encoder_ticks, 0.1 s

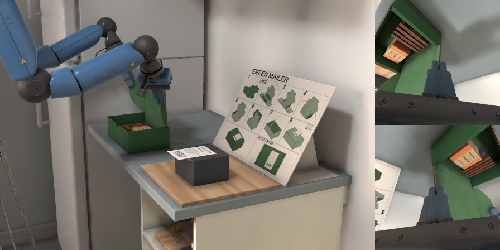R joints 3 12 100 29 -87 -51, 585 -131 1021, 40 47 -79, -80 61 -4, 2. L joints 2 16 99 20 -97 -49, 584 158 1025, 30 -33 -90, 79 61 4, 2. Torso joints 798. Base. Camera 21 -1518 1350, 41 87 -27, 90 -43 0
2080,2181,3186,2382,1059,1465,2,2070,2231,3176,2273,942,1492,2,798,0,0,2048

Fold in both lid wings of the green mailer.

2023,2097,3275,2280,1165,1654,0,2026,2160,3260,2203,1011,1679,0,798,0,0,2048
